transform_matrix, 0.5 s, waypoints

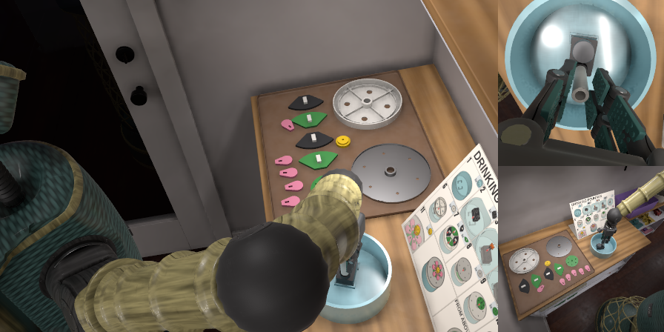R 523 -373 115, 0 0 -100, 40 -92 0, 24. Base. Camera 90 -832 1142, 33 59 -74, 76 -63 -16
matrix: 0.915 0.403 0.002 0.523 0.403 -0.915 -0.003 -0.373 0.001 0.004 -1.000 0.115; gripper: 0.024
base: 0.000 0.000 0.000

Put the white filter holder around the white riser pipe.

matrix: 0.915 0.403 0.004 0.521 0.403 -0.915 -0.003 -0.372 0.002 0.004 -1.000 0.133; gripper: 0.033
